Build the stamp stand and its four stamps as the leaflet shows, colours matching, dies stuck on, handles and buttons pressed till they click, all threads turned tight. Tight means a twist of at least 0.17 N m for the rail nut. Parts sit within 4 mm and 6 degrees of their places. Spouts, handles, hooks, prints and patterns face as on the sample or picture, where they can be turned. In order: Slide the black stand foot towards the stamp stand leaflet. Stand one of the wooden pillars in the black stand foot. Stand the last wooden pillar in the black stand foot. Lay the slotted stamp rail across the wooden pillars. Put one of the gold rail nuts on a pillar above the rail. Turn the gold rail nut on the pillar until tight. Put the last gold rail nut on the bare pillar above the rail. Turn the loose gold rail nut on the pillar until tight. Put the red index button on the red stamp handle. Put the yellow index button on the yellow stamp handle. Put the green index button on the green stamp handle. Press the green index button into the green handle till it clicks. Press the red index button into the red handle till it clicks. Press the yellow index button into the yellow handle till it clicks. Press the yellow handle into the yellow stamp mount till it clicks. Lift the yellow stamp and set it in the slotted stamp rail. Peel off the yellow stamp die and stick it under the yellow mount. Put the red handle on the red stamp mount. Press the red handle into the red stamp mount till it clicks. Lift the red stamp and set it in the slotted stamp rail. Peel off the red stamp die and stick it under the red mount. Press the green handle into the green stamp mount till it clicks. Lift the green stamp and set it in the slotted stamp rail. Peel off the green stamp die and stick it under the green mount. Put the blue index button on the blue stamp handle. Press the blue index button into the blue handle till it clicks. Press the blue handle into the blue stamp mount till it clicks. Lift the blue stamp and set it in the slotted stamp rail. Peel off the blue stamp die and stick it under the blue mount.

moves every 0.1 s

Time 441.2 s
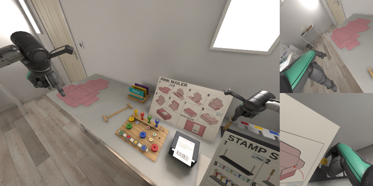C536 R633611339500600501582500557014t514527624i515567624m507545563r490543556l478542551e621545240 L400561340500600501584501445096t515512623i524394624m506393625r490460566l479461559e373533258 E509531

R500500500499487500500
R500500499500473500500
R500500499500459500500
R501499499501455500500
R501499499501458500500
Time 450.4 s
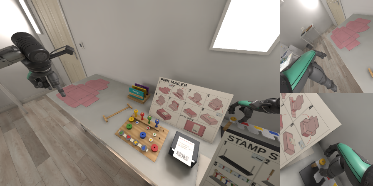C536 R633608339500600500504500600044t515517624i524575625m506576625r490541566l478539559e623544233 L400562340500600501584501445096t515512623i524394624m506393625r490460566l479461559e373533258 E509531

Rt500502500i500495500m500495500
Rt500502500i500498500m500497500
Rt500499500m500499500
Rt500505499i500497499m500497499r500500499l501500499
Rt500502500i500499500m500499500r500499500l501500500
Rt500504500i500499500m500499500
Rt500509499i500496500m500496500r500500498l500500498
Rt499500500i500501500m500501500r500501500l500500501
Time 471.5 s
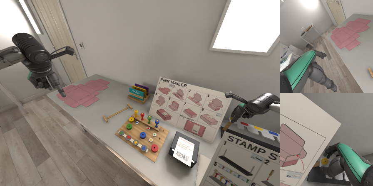C536 R633612339500600500568500573035t515522625i524571625m507571625r490540565l479539559e622545237 L400562340500600501584501445096t515512623i524394624m506393625r490460566l479461559e373534258 E509531

R500499499500458500500
R501498500501459500500e503495491
R501498501501466500500
R501498501501473500500
R500499500501484500500
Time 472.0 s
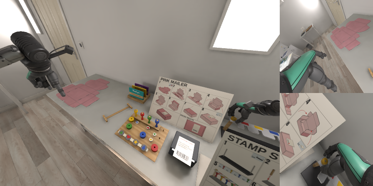C536 R633611339500600499510501600035t515522625i524571625m507571625r490540566l479539559e623543233 L400562340500600501584501445096t515512623i524394624m506393625r490460566l479461559e373533258 E509531

hold
R500500499500499500500
hold
hold
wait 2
R501500500
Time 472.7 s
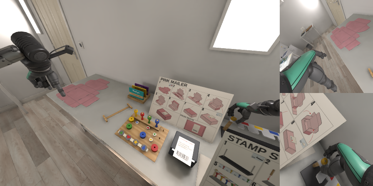C536 R633611339500600500504500600035t515522625i524571625m507571625r490540566l479539559e623543233 L400562340500600501584501445096t515512623i524394624m506393625r490460566l479461559e373533258 E509531

Rt500504500i500497500m500498501
R501500500t500506500i500495500m500496501
Rt500506500i500495500m500495500
Rt500506500i500495500m500494500
Rt500505500i500495500m500494500
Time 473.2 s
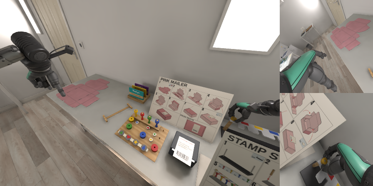C536 R633611339500600500504500600022t515528625i524566625m507566625r490540566l479539559e623543233 L400562340500600501584501445096t515512623i524394624m506393625r490460566l479461559e373533258 E509531

Rt500505500i500495500m500495500
Rt500500499i500499500m500494500
Rt501508497i499496498m500496498
Rt502522492i498490496m499491495r500501498l500500498
Rt504532487i498485494m499486492r500500497
Ri498486495m499487494r500500497l501500497
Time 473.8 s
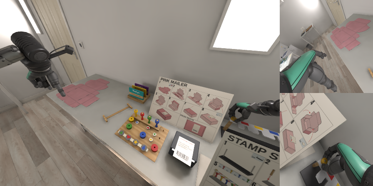C536 R633611339500600500504500600015t514531624i524563625m506561625r490541564l478539558e623543233 L400562340500600501584501445096t515512623i524394624m506393625r490460566l479461559e373533258 E509531

Ri498485495m499487494r500500497
Rt505530488m499486494r500500497l501501498
Rt505531487m499486493r500500497l501501498
Ri497484494r500500497l500500498
Rt505532486m499485493l500500498
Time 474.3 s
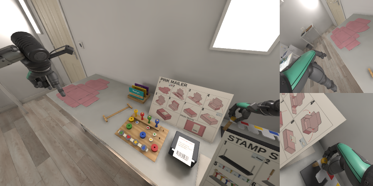C536 R633611339500600500504500600015t514532624i524563625m506561625r490540559l479540554e623543233 L400562340500600501584501445096t515512623i524394624m506393625r490460566l479461559e373533258 E509531

R500499500i497483494r500501497l500500498
R500499500500504500500t505533485l500501498
R500499500500510500500
R499499500500516500500
R499499500500518500500t507533485r499501499l500501499
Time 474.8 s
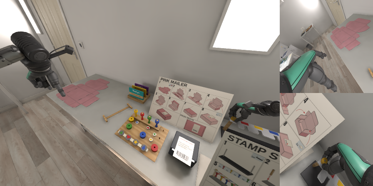C536 R633611339500600500521500598014t512533624i525562625m505561625r490541557l479541552e623543233 L400562340500600501584501445096t515512623i524394624m506393625r490460566l479461559e373533258 E509531

R499499500500518500500
R499499500500518500500
R499499500500518501500
R500499500500518501500t512533486i496484494m500484492r500501500
R500499501500518500500
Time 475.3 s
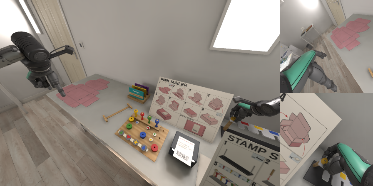C536 R633611339499600501550500586012t508534623i525561625m505560625r490542556l478542551e623543234 L400562340500600501584501445096t515512623i524394624m506393625r490460566l479461559e373533258 E509531

R500499501499518500500t515532486i495483493
R500499501499518500500
R500499501500519500500t517532485
R500499501500519500500e497498511
R500499501500518501500
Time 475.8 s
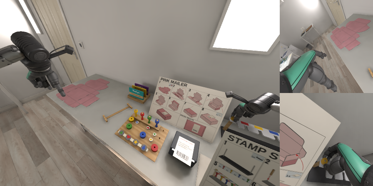C536 R633611339500600501575500566012t507534623i524561625m504560625r490543556l478542551e622543238 L400561340500600501584501445096t515512623i524394624m506393625r490460566l479461559e373533258 E509531

R500499501499515501500t519532484
hold
R500499500500503500500
Rt521534484i496482492
hold
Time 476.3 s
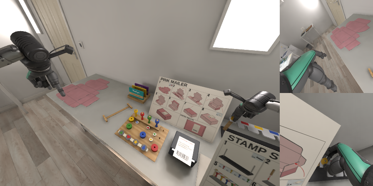C536 R633611339500600501581500559013t509533623i524562625m504560625r490543556l478542551e621543240 L400561340500600501584501445096t515512623i524394624m506393625r490460566l479461559e373533258 E509531

Rt511518495i498490497m501492497
Rt493501499i501500500m500499500
Rt492500499i501501500m500501500
Rt493500499i500502500
Rt497500499i500502500m500502499
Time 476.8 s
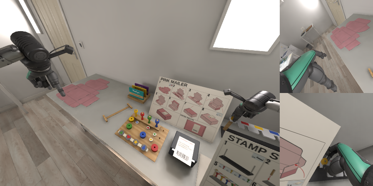C536 R633611339500600501581500558018t508530624i524564625m504562625r490543556l478542551e621543240 L400561340500600501584501445096t515512623i524394624m506393625r490460566l479461559e373533258 E509531

Rt499499499i500502500m500502500
Rt503492500i499509500m501509500r500499502l501498502
Rt506491500i499509500r500498506l501497503
Rt506494501i499505500m502506500l500499504
Rl500499503
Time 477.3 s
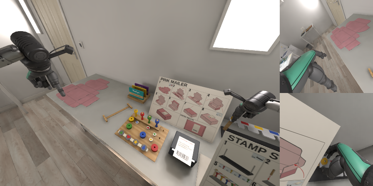C536 R633611339500600501581500558035t513521624i523572625m506571625r490541562l478540555e621543240 L400561340500600501584501445096t515512623i524394624m506393625r490460566l479461559e373533258 E509531

R500500500500497500500t502500501i500499500r500500502
R500500500500491500500r500500502l500500502
R500500500500480500500r500500502l501500502
R500499499500468500500r500500502
R500499499500460499500r500500502l501500502
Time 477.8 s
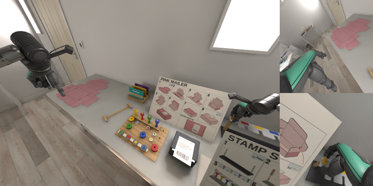C536 R633611339499600500557501582035t514522625i523572625m506571625r490541565l479539558e622543236 L400561340500600501584501445096t515512623i524394624m506393625r490460566l479461559e373533258 E509532

R501500499500459499500
R501500500500462500500
R501499501501469500500l500500501
R501499500501478500500
R500500499501489500500
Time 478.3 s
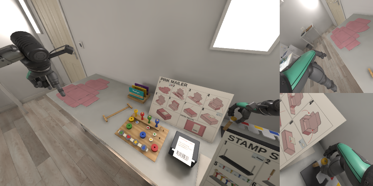C536 R633611339500600500505500600035t514522625i523572625m506571625r490541566l479539559e623543233 L400561340500600501584501445096t515512623i524394624m506393625r490460566l479461559e373533258 E509531

R500499500
hold
hold
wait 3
R501500499t501504500i500497500m500497500
Rt501506500i500495500m500495500
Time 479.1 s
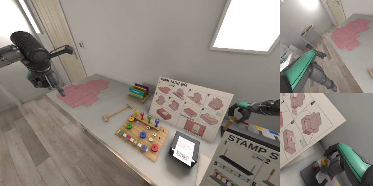C536 R633611339500600500504500600031t515524625i523570625m506570625r490541566l479539559e623544233 L400561340500600501584501445096t515512623i524394624m506393625r490460566l479461559e373533258 E509531

Ri500495500m500495500
Rt500505500i500495500m500495500
Rt500505500i500495500m500495500
Ri500495500m500495500
Rt499500500i500500499m500495500
Rt500507498i499496499m500497499
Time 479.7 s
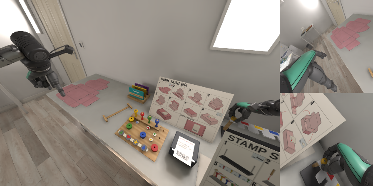C536 R633611339500600500504500600019t515529625i524565625m506562626r490541566l479539559e623544233 L400561340500600501584501445096t515512623i524394624m506393625r490460566l479461559e373533258 E509531

Rt502520493i498490497m500492496r500500498l500501498
Rt503526490i498486496m499489494r500500497l501500497
Rl501500497
Rt502524491r500500497l501501498
Rr500500497l501500498
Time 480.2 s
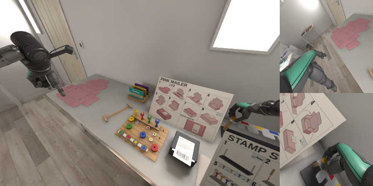C536 R633611339499600500504500600015t515532624i524563625m505561625r490541562l479540556e623544233 L400561340500600501584501445096t515512623i524394624m506393625r490460566l479461559e373533258 E509531

Rl500500498
Rt503525491i498486496r500500497l500500498
hold
R500499500t503526490i498486495m500489495r500501497l500501498
R500499500499504500500t503527489i497485494l500501498
R500499500499511500500m500488495
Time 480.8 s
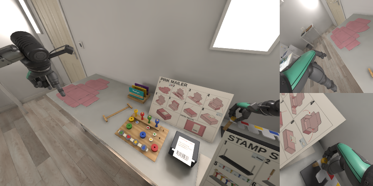C536 R633611339499600500506500600014t515532624i525563625m505561624r490541558l479541552e623543233 L400561340500600501584501445096t515512623i524394624m506393625r490460566l479461559e373533258 E509531

R499499500500516500500t503528488r499501499l500501499
R500499500500517500500i497485494l500501499e500495499
R500499500500517500500t506530487i497484494m500486494r500501499
R500499500500518500500t508531486i497483494m500485493r500501499
R500499500500519500500t509533485m500485492
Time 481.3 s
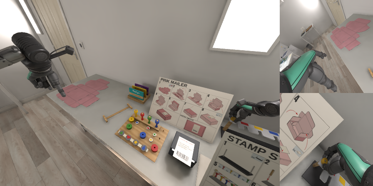C536 R633611339500600500535500593014t511533624i525562625m505561625r490542556l478542551e623543233 L400562340500600501584501445096t515512623i524394624m506393625r490460566l479461559e373534258 E509531

R500499500500518501500t510532485i496483493
R500499500500518501500t511532485
R500499500500518500500
R500499500500518500500t514532485m499484492
R500499500500519500500t516532485m499483492
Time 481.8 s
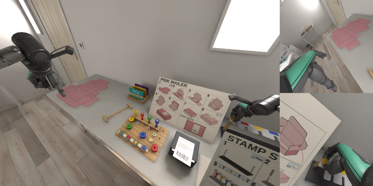C536 R633611339500600501563500577012t508534623i524561625m506561624r490543556l478542551e622543236 L400562340500600501584501445096t515512623i524394624m506393625r490460566l479461559e373534258 E509531

R499499501499519500500
R499499501499518500500t517531485i496483493m500487494
R499499501500514500500
Rt519531485i496482493
Rt521531485
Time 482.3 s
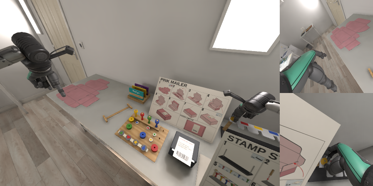C536 R633611339500600501581499559010t506535622i525561625m505559624r490543556l478542551e621544240 L400562340500600501584501445096t515512623i524394624m506393625r490460566l479461559e373534258 E509531

hold
Rt522531485i494481492
Rt512516495i496490497m500494498
Rt499500500i500499500m500501500
R496499503500500501500t498500500i502500500
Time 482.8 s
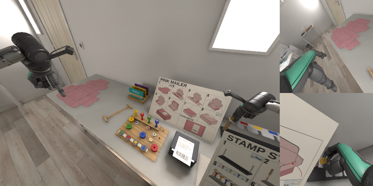C536 R633611339500600501581499558011t507533623i525563626m505557623r490543556l478542551e621544240 L400562340500600501584501445096t515512623i524394624m506393625r490460566l479461559e373534258 E509531

Rt498499499i502500499m500504500
Rt501499499i501501499m500503500
Rt502498499i501502499m500503500
Rt506490501i499508500m500510501r500500503l500499503
Rt509488502i498508501m501513501r500499504
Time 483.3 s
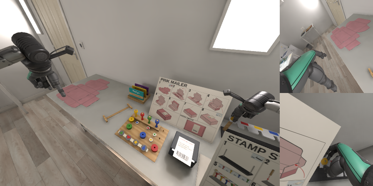C536 R633611339500600501581500558026t509526623i526568625m505567624r490542558l478541552e621544241 L400562340500600501584501445096t515512623i524394624m506393625r490460566l479461559e373534258 E509531

R500500500t509491502m502509501r500498507l501498506
Rt504497501m501502501l500499503
R500500499500497500500t501501500i499500500r500501503l500500503
R500500499500491500500t500502500m500499500r500500502l500500502e502496496
R500500499500481500500r500500502
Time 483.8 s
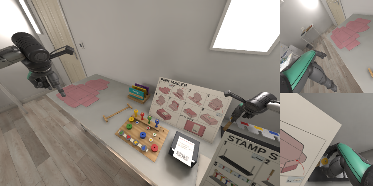C536 R633611339500600500576500565035t515522624i524571625m506572625r490541564l478540558e621544240 L400562340500600501584501445096t515512623i524394624m506393625r490460566l479461559e373533258 E509531

R500499500500468500500r500499502
R500499499500460500500l501500501
R501499499500459500500
R501499500501462500500
R501499501501469500500l500499501
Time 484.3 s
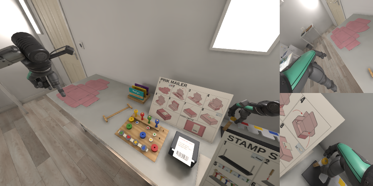C536 R632611339499600499518501598034t515522624i524571625m506572625r490540566l479540559e623543233 L400562340500600501584501445096t515512623i524394624m506393625r490460566l479461559e373534258 E509531

R501499501501479500500
R500499500501489500500
hold
hold
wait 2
R501500500
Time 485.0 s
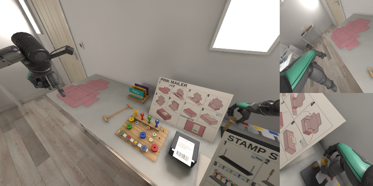C536 R633611339499600500504500600034t515522624i524571625m506572625r490540566l479539560e623543234 L400562340500600501584501445096t515512623i524394624m506393625r490460566l479461559e373533258 E509531

R502500499t500502500i500497500m500498500
Rt500504500i500495500m500495500
Rt500504500i500495500
R500500500t500504500i500495500m500495500
Rt500504500i500495500m500495500
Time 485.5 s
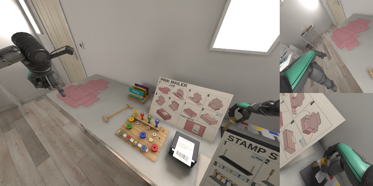C536 R633611339499600500504500600025t515526624i524566625m506567625r490540566l479539560e623544233 L400562340500600501584501445096t515512623i524394624m506393625r490460566l479461559e373533258 E509531

Rt500504500i500497500m500495500
Rt500504500i500501500m500495500
Rt500501500m500495500
Rt500505499i499495499m500498499
Rt502517495i498489497m500493496r500500498l501501498
Rt502519494i498488497m500491496r500500497
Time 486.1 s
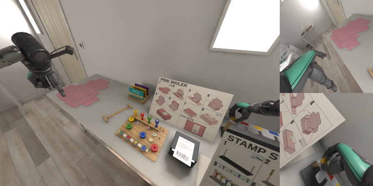C536 R633611339499600500504500600016t515531624i524564625m506561625r490540565l479539559e623544233 L400562340500600501584501445096t515512623i524394624m506393625r490460566l479461559e373534258 E509531

Rt502522492i498488496m500490495r500500497l501500497
Rt502523491i498487496m499490495r500500497l501500497
Rt502523491m499489495r500500497
Rt502524491r500500497l500500498
R500499500499501500500i498486495r500500497l500500498
